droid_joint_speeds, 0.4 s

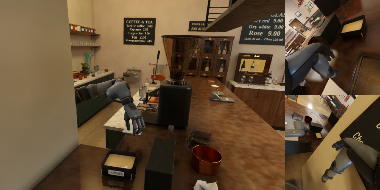R joints 165 43 -90 59 124 -110 55, 370 -3 470, 0 0 -100, 100 0 0, 96, tips 17 -13 122, 29 106 124, 6 107 125, -18 107 121. L joints 99 76 -86 91 81 -65 49, 699 304 62, 2 2 -100, -99 -14 -2, 41, tips 17 -18 123, 26 -76 124, 6 -76 124, -15 -76 121. Torso joints 712. Camera 1359 -63 477, -81 52 -29, 53 85 4

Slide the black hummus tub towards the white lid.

[0.00, 0.01, 0.00, 0.01, 0.00, 0.00, 0.00, 0.00, 0.000, 0.000, 0.000, 0.000, 0.000, 0.000, 0.000, 0.000, 0.000, 0.000, 0.000, 0.000, -0.07, -0.42, 0.18, -0.63, 0.36, 0.20, -0.94, 0.56, 0.000, 0.000, 0.000, 0.000, 0.000, 0.000, 0.000, 0.000, 0.000, 0.000, 0.000, 0.000, 0.000]
